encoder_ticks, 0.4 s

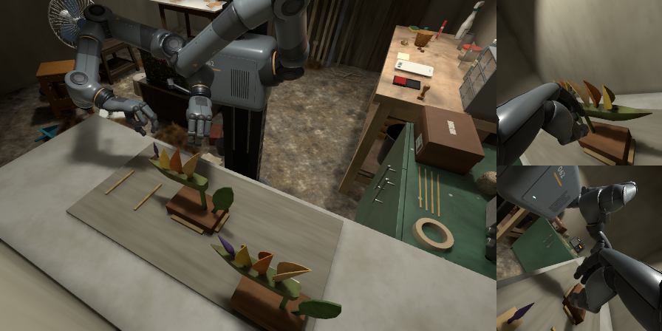R joints 54 107 -72 121 -12 59 64, 401 -179 189, 10 46 -88, -23 88 43, 28, tips 17 25 124, 26 69 125, 6 69 124, -13 40 67. L joints 143 34 -108 123 -101 87 -30, 437 3 217, 49 2 -87, -73 -54 -42, 15, tips 17 -31 123, 25 -62 125, 6 -62 124, -13 -40 67. Torso joints 612. Base. Camera 935 305 691, -68 -18 -71, -29 96 4
2666,3268,1227,3425,1915,2724,2780,28,17,25,124,26,69,125,6,69,124,-13,40,67,3680,2434,819,3445,903,3034,1705,15,17,-31,123,25,-62,125,6,-62,124,-13,-40,67,612,0,0,2048

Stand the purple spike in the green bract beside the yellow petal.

2664,3334,1248,3491,1717,2735,2699,28,17,24,124,26,69,125,6,69,124,-13,41,66,3680,2434,818,3445,903,3034,1705,15,17,-31,123,25,-62,125,6,-62,124,-13,-40,67,612,0,0,2048
